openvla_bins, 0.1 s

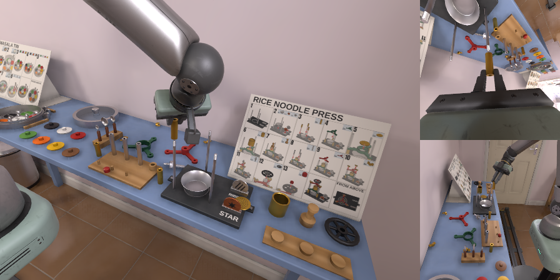R -89 -51 529, -33 26 91, -92 12 -37, 17. Base. Camera 490, 9 -85 -51

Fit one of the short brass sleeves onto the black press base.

128 129 129 128 128 128 1 128 128 128
